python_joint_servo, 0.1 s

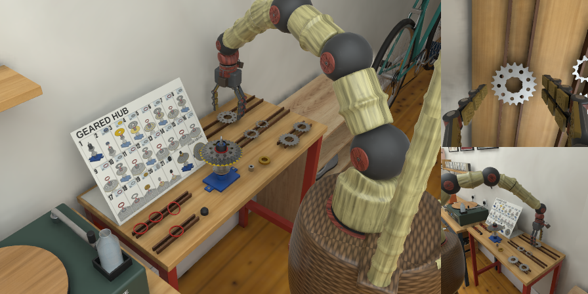R joints 39 44 26 58 0 52 -122, 600 -466 43, -1 0 -100, -99 13 1, 98. Torso joints 213. Base. Camera 55 821 919, 33 -73 -60, -91 -41 -1
arm.servo_j([0.686, 0.764, 0.453, 1.010, -0.002, 0.914, -2.129])
arm.gripper.move(0.098)
torso.move(0.213)
base.move(0.000, 0.000, 0.000)

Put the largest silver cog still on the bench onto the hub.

arm.servo_j([0.683, 0.784, 0.455, 1.000, -0.002, 0.901, -2.127])
